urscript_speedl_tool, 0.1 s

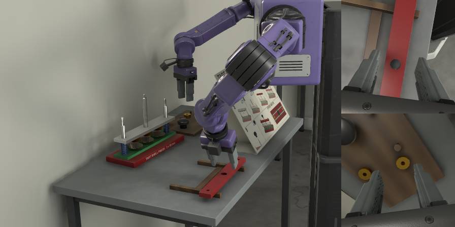R 36 619 2151, 0 100 -1, -54 0 84, 46. L 135 657 1565, 20 89 41, 90 0 -45, 54. Base. Camera 723, -1 30 95, 100 4 0

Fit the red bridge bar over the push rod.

speedl(in_tool([-0.017, 0.005, 0.082, 0.03, 0.02, -0.61]), a=5) # right
rq_move(129) # right
speedl(in_tool([0.000, 0.000, 0.000, 0.00, 0.00, 0.00]), a=5) # left
rq_move(109) # left
set_base([0.000, 0.000, 0.00])
